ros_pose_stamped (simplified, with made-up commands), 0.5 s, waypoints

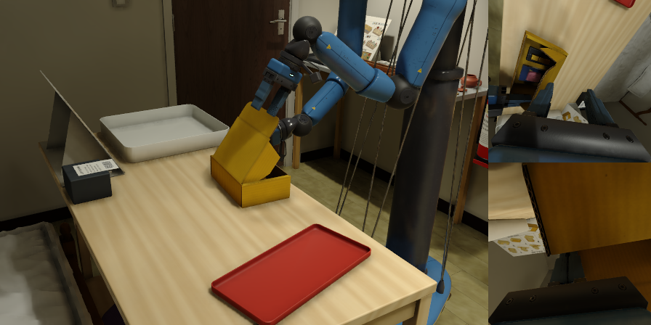R 546 -103 107, 100 0 -9, 0 100 0, 6. L 556 87 270, 50 -6 -87, 83 31 45, 60. Base. Camera 1140 1207 663, -39 -83 -40, -91 42 0
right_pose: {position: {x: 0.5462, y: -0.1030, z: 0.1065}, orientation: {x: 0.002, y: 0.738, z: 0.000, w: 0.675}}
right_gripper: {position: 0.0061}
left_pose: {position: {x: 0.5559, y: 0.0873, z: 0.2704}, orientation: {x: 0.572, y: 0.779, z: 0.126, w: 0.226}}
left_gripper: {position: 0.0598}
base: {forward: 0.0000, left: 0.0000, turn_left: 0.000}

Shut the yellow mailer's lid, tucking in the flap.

right_pose: {position: {x: 0.5467, y: -0.1027, z: 0.1063}, orientation: {x: 0.002, y: 0.738, z: 0.000, w: 0.675}}
right_gripper: {position: 0.0000}
left_pose: {position: {x: 0.5602, y: 0.0316, z: 0.2533}, orientation: {x: 0.683, y: 0.697, z: 0.151, w: 0.158}}
